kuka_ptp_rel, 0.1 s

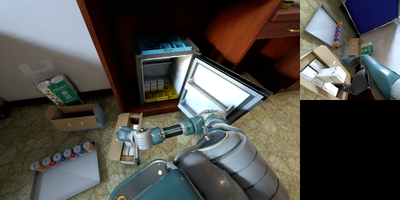R joints 20 47 -70 127 -5 -56 24, 384 -45 291, 39 -18 -90, 58 81 9, 55, tips 15 12 125, 24 82 125, 6 82 125, -10 40 66, -22 39 60. Torso joints 224. Base. Head -32 52. Camera 115 -42 938, 52 -32 -79, -53 -85 0

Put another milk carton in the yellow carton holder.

PTP_REL {A1 -0.03, A2 0.06, A3 0.09, A4 0.08, A5 0.05, A6 -0.12, A7 0.11}
GRIP(55.7)
